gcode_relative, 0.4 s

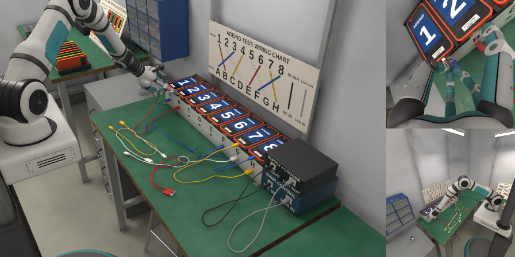R 660 364 100, 67 -8 -74, -74 8 -67, 4, tips 0 -9 142, 89 -29 145, 8 8 144, -7 8 144, -89 -29 145. Base. Camera 38 -933 861, 42 71 -57, 85 -52 -1

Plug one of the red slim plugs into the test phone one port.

G91 G1 X1.1 Y0.8 Z-3.4 A0.0 B0.0 C0.0 S3.3
